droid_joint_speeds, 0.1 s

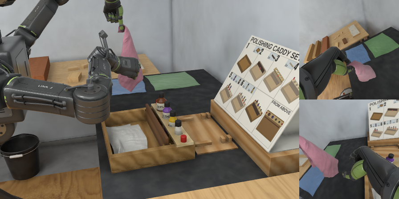R joints 82 29 -79 116 40 -56 121, 487 86 216, 7 80 -59, 100 -8 1, 29, tips 15 16 125, 15 77 126, 6 44 74, -10 40 66, -22 39 60. L joints 139 28 -117 85 -81 115 -44, 489 251 365, 18 0 -98, 5 -100 1, 0, tips 14 -38 125, 17 -52 126, 6 -45 63, -10 -43 56, -22 -42 51. Torso joints 371. Base. Camera 332 -1124 591, 18 91 -39, 98 -21 -5

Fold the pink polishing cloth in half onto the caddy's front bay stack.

[-0.18, -0.01, 0.03, 0.06, -0.28, -0.04, 0.26, 0.70, 0.000, 0.000, 0.000, 0.000, 0.000, 0.000, 0.000, 0.000, 0.000, 0.000, 0.000, 0.000, 0.000, 0.000, 0.000, 0.06, -0.22, -0.29, -0.21, 0.36, 0.02, 0.55, 1.00, 0.000, 0.000, 0.000, 0.000, 0.000, 0.000, 0.000, 0.000, 0.000, 0.000, 0.000, 0.000, 0.000, 0.000, 0.000, 0.013, 0.000, 0.000, 0.00]
